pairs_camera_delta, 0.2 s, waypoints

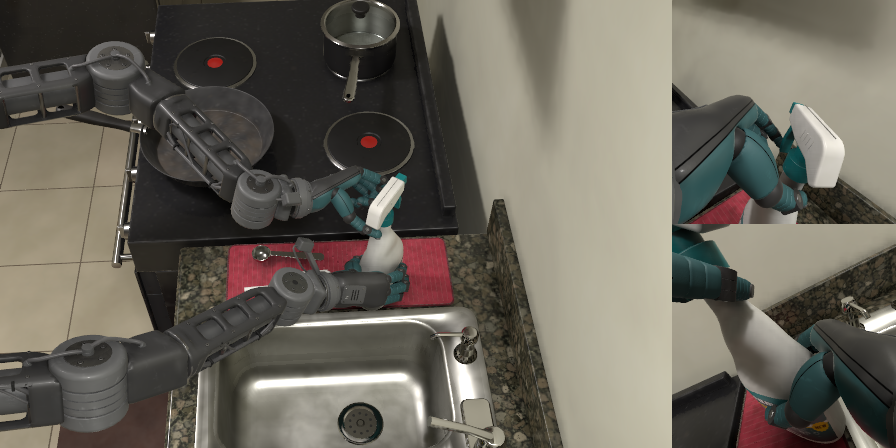R 79 73 1461, 30 -30 91, 94 28 -21, 52, tips 15 16 124, 21 84 126, 4 83 125, -12 82 122. L 83 -19 1370, 81 55 20, -46 81 -37, 40, tips 15 -6 124, 15 -79 125, 6 -43 74, -10 -40 66. Camera 1267, -1 -62 -78

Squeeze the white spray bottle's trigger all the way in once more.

R: position x=+0 y=+0 z=+0 grip=-15 thumb thumb_x=+1 thumb_y=+21 thumb_z=-4 index index_x=-1 index_y=-10 index_z=-1 middle middle_x=+0 middle_y=-10 middle_z=-2 ring ring_x=+0 ring_y=-1 ring_z=+0 | L: position x=+0 y=-1 z=+0 grip=-29 thumb thumb_x=+1 thumb_y=-28 thumb_z=-3 index index_x=+2 index_y=+21 index_z=-5 middle middle_x=+0 middle_y=+0 middle_z=-2 ring ring_x=+0 ring_y=+0 ring_z=-2
